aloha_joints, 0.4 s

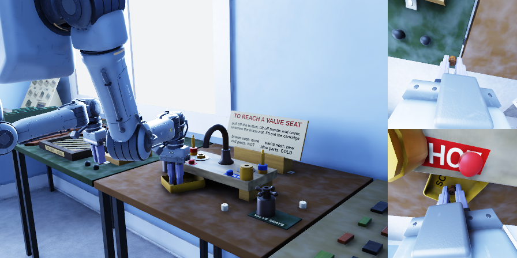R joints 16 -5 -18 73 -4 -90 15, 498 -82 27, 0 0 -100, 14 -99 0, 18. L joints 1 1 -3 99 16 -93 -24, 459 254 66, 12 0 -99, -18 -98 -2, 18. Torso joints 601. Base. Camera -482 -826 496, 81 55 -23, 55 -83 -4
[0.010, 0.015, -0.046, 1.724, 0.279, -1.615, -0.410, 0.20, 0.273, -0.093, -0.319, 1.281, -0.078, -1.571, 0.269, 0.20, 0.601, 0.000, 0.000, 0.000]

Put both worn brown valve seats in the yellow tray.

[0.010, 0.015, -0.045, 1.724, 0.279, -1.615, -0.411, 0.10, 0.272, -0.092, -0.320, 1.275, -0.078, -1.563, 0.270, 0.33, 0.601, 0.000, 0.000, 0.000]
